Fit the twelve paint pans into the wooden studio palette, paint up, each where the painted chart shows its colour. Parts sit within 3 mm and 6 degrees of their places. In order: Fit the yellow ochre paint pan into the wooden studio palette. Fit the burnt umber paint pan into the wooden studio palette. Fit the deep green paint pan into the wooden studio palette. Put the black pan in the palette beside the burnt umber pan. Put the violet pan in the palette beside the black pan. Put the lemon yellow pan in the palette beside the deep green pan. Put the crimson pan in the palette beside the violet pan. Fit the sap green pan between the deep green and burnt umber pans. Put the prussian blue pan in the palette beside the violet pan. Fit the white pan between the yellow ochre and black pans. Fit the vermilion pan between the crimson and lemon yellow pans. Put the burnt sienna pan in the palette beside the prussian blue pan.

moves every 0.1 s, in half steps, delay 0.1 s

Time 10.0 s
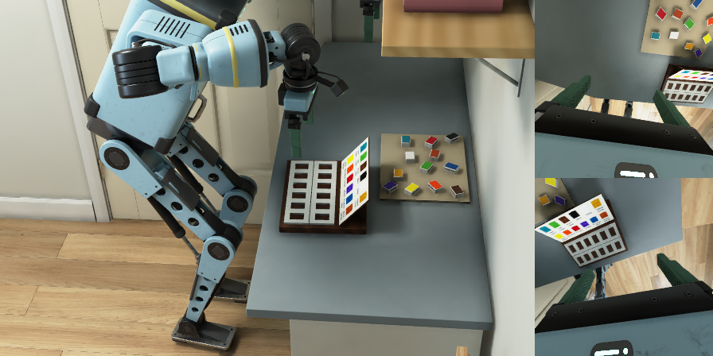C538 R507757610499600500476500403110e430705599 L553754720500600500476500403110e538710796

hold
B500499497
B501496488
B501492475
B502488463
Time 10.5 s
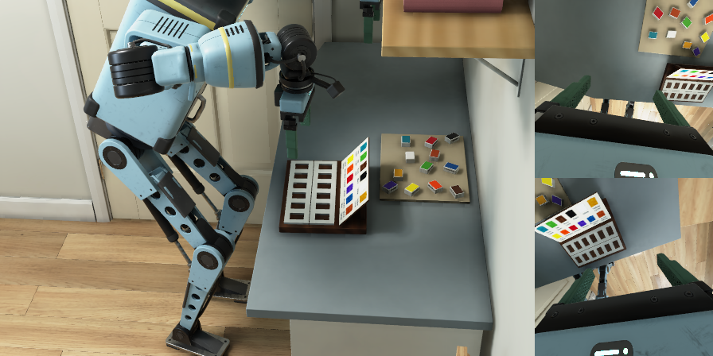C538 R504756608499600499474499403110e428705598 L553754717500600499474499403110e539710793

B502485452
B502482443
B502480435
B503478430
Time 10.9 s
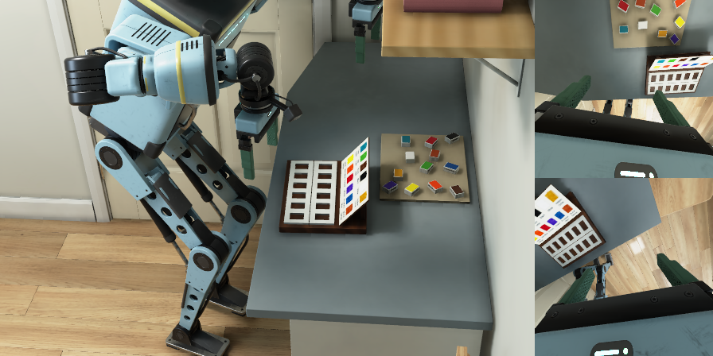C538 R482757591499600500459500409110e407705593 L547754691500600499459500409110e545710771

B503477426
B503476424
B502477424
B502478427
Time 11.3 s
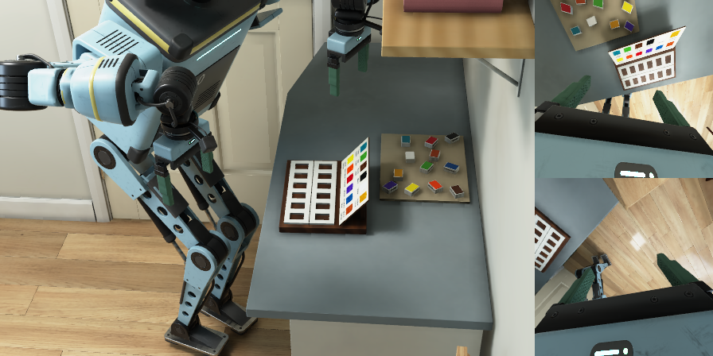C538 R445757572500600500440500420110e374705592 L531754655500600500440500420110e548710735

B502479432
B503481439
B502483446
B502486456
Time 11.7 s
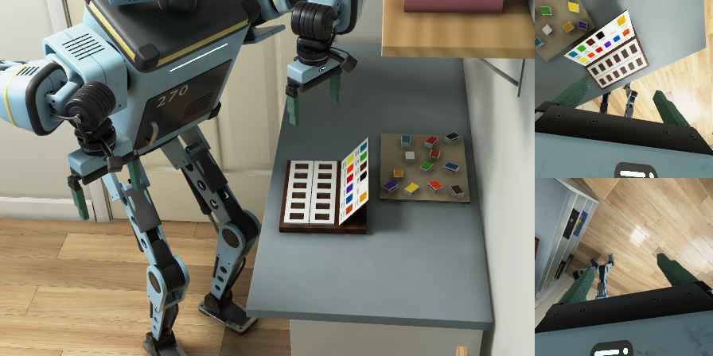C538 R410757564500600500425500434110e343705598 L511754627500600500425500434110e543710701

B502490467
B501494479
B500497491
hold
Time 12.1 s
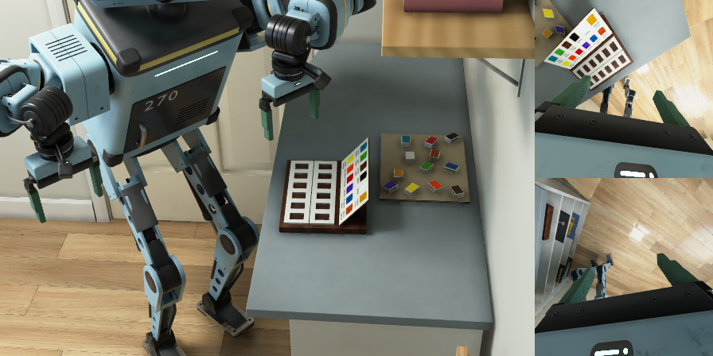C538 R394757562500600500419500441110e328705603 L500754616500600500419500441110e538710684

hold
hold
hold
hold
L523510511500500500460
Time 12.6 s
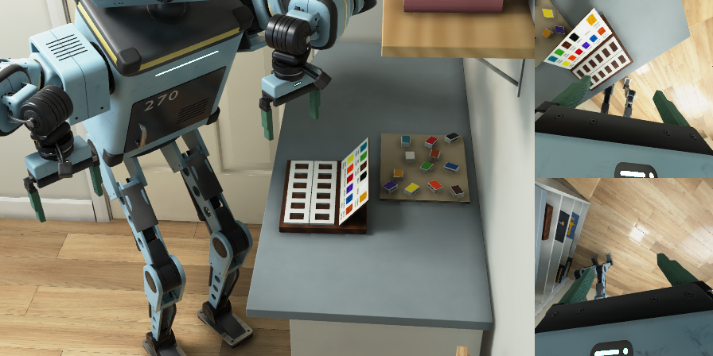C538 R394757563499600500419500441110e328705603 L500754617500600500419500441110e537710684

L547520523500502500460
L570528533500502500460
L583534541500502500460
L590538544500504500460e549526566
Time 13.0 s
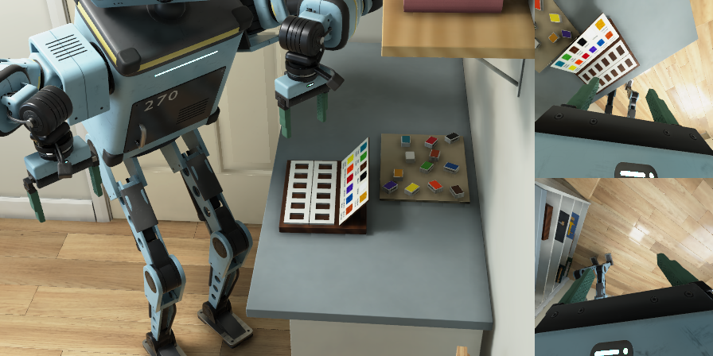C538 R394757562499600500419500441110e328705603 L509757621500600499419500442076e544713690

L592540546502504500473e543526565
L594540546e539530564
L592540546500502500500e535530566
L589538544500502500500e528528559
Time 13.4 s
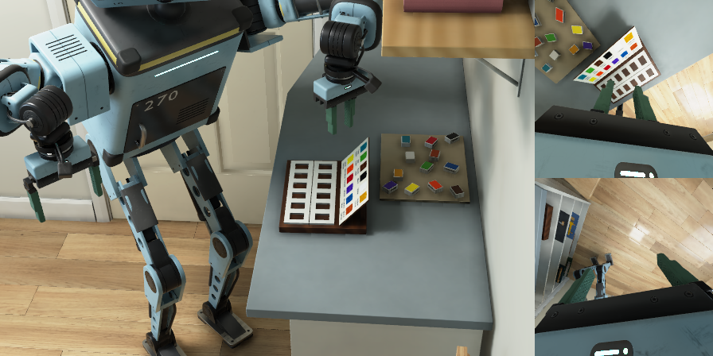C538 R394757562500600500419500441110e328705603 L530766631500600500417500444035e553720704

L579532538500502500500e521522552
L560526529500502500500
L541518520500502498500
L523510509
